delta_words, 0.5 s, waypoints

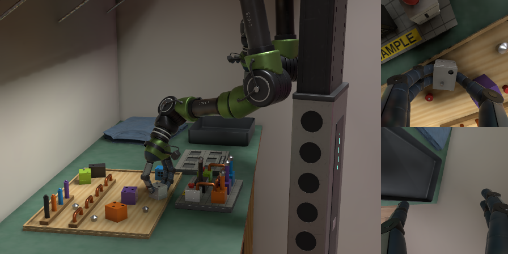R 201 387 2351, -21 67 71, -18 -74 64, 126, tips 0 -75 146, 12 74 147, -12 74 147. L -102 616 1668, 0 100 0, -69 0 -72, 34, tips 0 26 145, 12 -25 147, -12 -25 147. Base. Camera 1481, 0 25 97, 100 0 0

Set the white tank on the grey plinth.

R right 0 tipaway 0t500500500i500500500m500500500 L right 5 up 29 away 11 ccw 5 close 16t500485495i500512497m500512497
